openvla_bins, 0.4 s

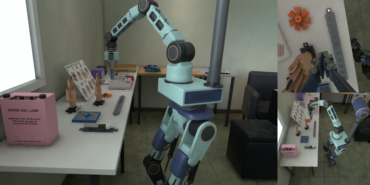R -194 -115 1446, -2 96 27, 100 2 -2, 1. Base. Camera 1255, 1 -96 -27

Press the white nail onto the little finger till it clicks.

87 73 110 128 128 128 0 128 128 128
